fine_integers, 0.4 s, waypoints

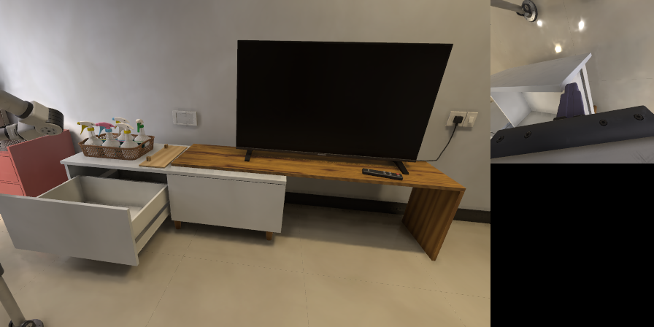R 381 188 394, 2 -38 -93, -5 92 -38, 0. Base. Camera -243 -1027 905, 91 19 -38, 22 -98 3
38121,18816,39357,-834,30690,-6057,0,0,0,0

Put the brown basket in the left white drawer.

46154,19264,47150,-846,30084,-5638,3125,5,46,10
